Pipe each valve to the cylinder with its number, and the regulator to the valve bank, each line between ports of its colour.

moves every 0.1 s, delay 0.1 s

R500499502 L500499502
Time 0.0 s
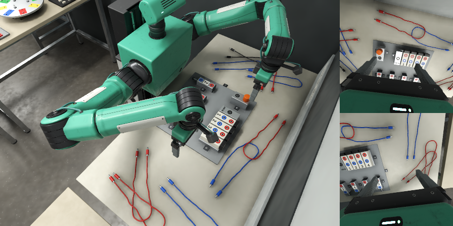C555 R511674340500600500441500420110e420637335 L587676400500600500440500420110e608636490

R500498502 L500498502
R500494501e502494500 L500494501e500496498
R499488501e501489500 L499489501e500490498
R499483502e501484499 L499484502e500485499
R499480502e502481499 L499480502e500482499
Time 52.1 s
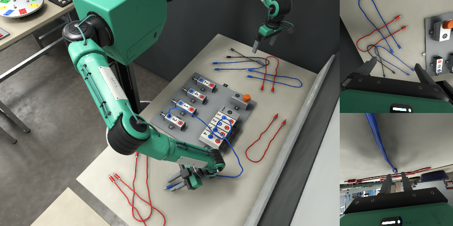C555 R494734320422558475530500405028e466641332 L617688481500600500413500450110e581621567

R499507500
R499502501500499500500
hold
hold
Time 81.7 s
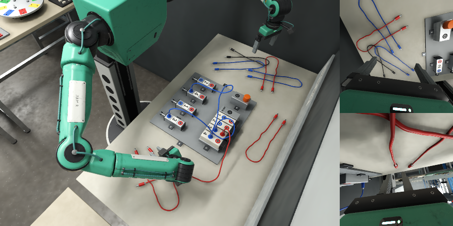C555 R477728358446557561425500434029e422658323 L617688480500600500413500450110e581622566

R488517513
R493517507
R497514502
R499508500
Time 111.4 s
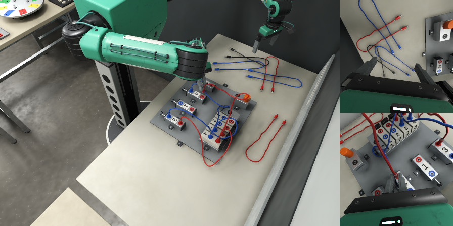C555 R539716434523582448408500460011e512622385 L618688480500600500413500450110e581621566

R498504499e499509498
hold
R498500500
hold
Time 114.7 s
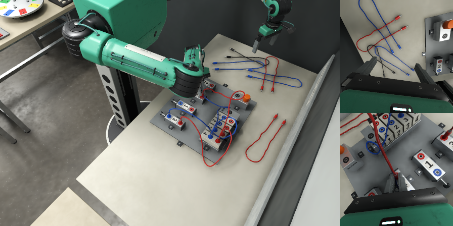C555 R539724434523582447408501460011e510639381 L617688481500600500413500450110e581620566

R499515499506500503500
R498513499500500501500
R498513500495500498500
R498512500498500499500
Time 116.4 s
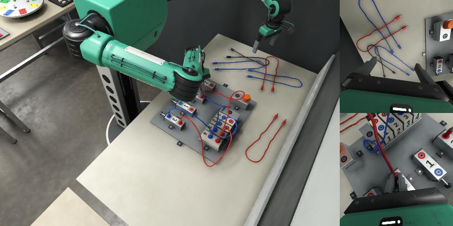C555 R539726434523582448408500460013e509642380 L618688481500600500413500450110e581620566

hold
hold
hold
hold
R496489505
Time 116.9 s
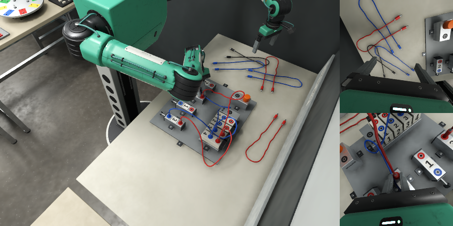C555 R539725434523582448408500460019e509642380 L617688481500600500413500450110e581620566

R493477512e504488505
R492466516502500501500e504482503
R491456516504500502500e502480499
R493449508508500503500e496477485
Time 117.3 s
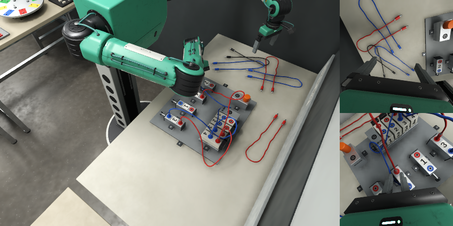C555 R536714439522583449408500460019e510637381 L618688481500600500413500450110e581620566

R493448497512500505500
R490459477515499507500
R485475459516498507500
R482487448516498507500
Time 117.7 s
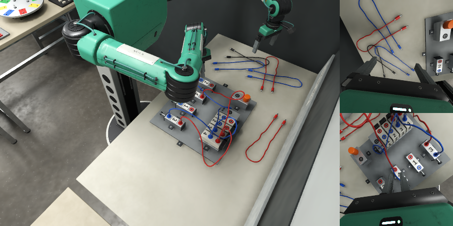C555 R533695435516593466409500459019e505629368 L618688481500600500413500450110e581620566

R480492446516497508500e442501433
R481494447515497508500
R481494448513497507500
R481495447511497505500
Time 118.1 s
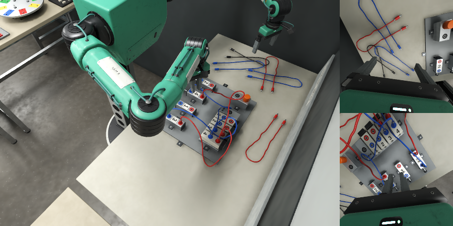C555 R525692412506599489411500455019e480629340 L617688480500600500413500450110e581621566

R480496444508496504500e437499465
R480497443505495503500
R480497443502495502500
R480498443500495501500
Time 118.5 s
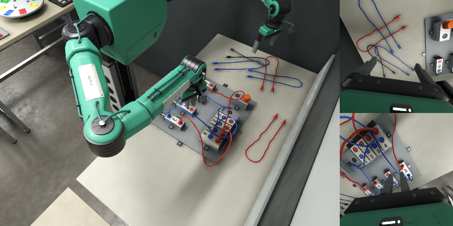C555 R516691388501600500414501450019e453629325 L617688481500600500413500450110e581620566

R480498443500495500500e448496488
R480498444500495500500e450494491
R479498444499494500500
R479498443499494500500
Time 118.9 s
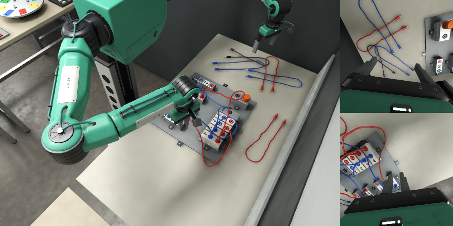C555 R508690364500600501418501443019e429628319 L617688481500600500413500450110e581620566

R480497444499495500500
R480498444499495500500
R480498443499494500500e468498502
R480498443499494500500e472495502
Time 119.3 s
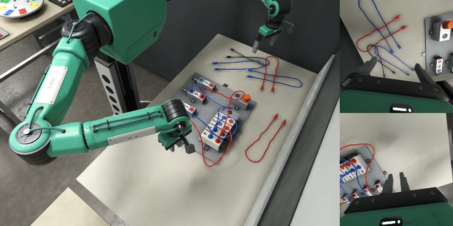C555 R499689339500600500423500436019e410627319 L617688480500600500413500450110e581620566

R481497445500495500500
R481497446500495500500
R482498450499495499500
R485499462499496500500
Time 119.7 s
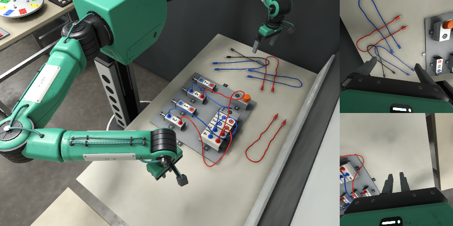C555 R491689316500600501428501430019e399626320 L617688480500600500413500450110e581620566

R490498473499497500500
R495498486
hold
hold
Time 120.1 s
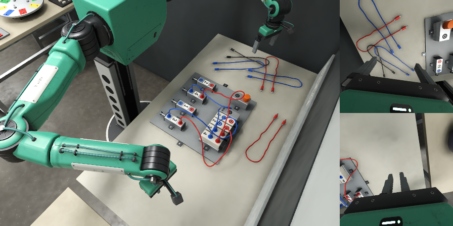C555 R487689306500600501431501428019e395627321 L617688480500600500413500450110e581620566

hold
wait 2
R500499501
R500499502
R500499502
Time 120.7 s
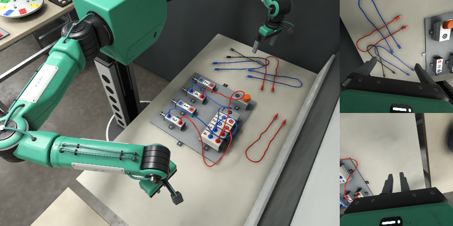C555 R487689306500600500431500428019e395627321 L617688480500600500413500450110e581620566

hold
hold
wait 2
L498499498499499500500
L496500493497497501500
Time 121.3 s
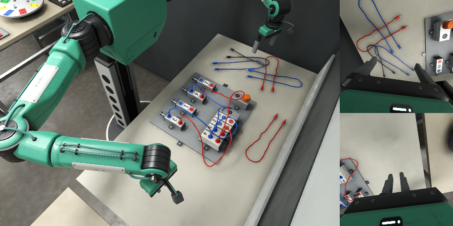C555 R487688306500600500431500428019e396627321 L617688480500600500413500450110e581620566

L493500488495495503500
L491500483494493504500
L489500478492490505500
L487499473491487507500e505500491
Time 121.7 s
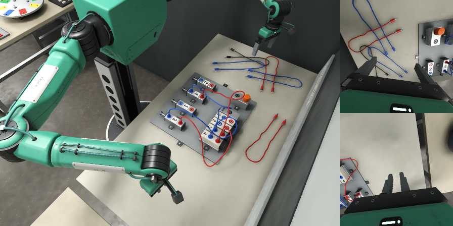C555 R487688306500600500431500428019e396627321 L614689474495600492418492443110e582621565

L484498468489485509500e506498488
L482496463488482511500e506499488
L480494459487480513500e506500487
L479491456487477516500e506500487
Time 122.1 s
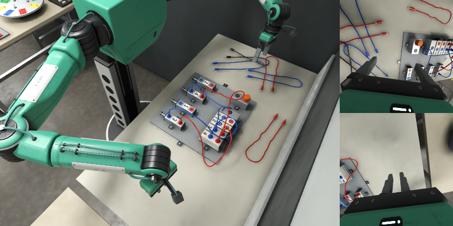C555 R487689306500600500431500428019e396626321 L607688459485595474437471428110e584621561

L479488454487475519500e506502487
L479485451487472523500e507502484
L480481449487471526500e507504484
L482478449488469529500e507503482
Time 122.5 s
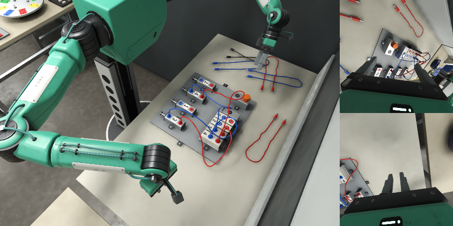C555 R487688306500600500431500428019e396627321 L598683439472582449481444420110e586621556

L484476448490467533500e507504482
L488474449491466537500e507505480
Re503499498 L493472451492466541500e507504480
L498474454493465544500e506505480
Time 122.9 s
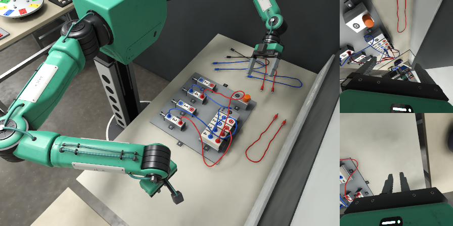C555 R487689306500600500431500428019e396626321 L592672417468557425549442435110e589622549

L504475455494464547500e506506478
Re503501499 L509478459495465550500e506507478
L514483463496465552500
L518490467497465555500
